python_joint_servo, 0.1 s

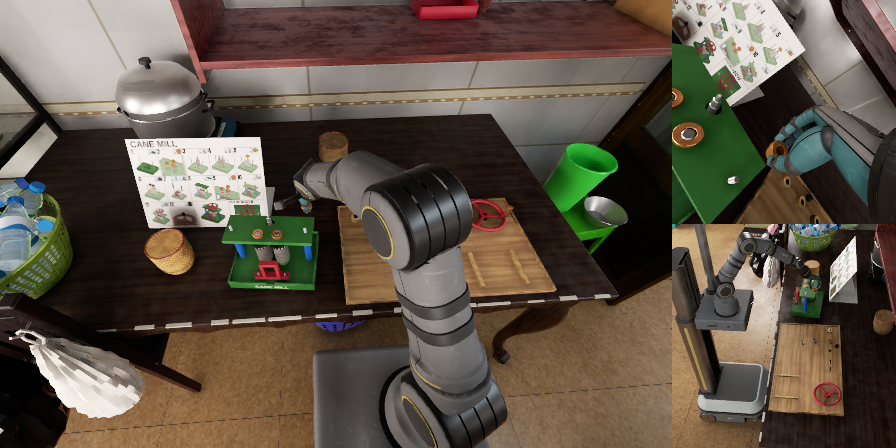R joints -25 27 -1 102 -27 16 37, 539 200 958, 0 0 -100, 98 20 0, 19, tips 12 23 104, 18 53 105, 3 56 105. Torso joints 578. Base. Camera 15 154 1543, 61 -4 -79, -7 -100 0
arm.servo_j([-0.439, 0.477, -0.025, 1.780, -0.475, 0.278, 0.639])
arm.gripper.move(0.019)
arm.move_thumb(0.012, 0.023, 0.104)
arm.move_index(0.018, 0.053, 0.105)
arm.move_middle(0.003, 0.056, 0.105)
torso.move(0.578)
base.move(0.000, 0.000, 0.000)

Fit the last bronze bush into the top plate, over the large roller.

arm.servo_j([-0.650, 0.545, -0.098, 1.628, -0.509, 0.415, 0.819])
arm.gripper.move(0.004)
arm.move_thumb(0.015, 0.043, 0.097)
arm.move_index(0.017, 0.039, 0.101)
arm.move_middle(0.003, 0.048, 0.102)
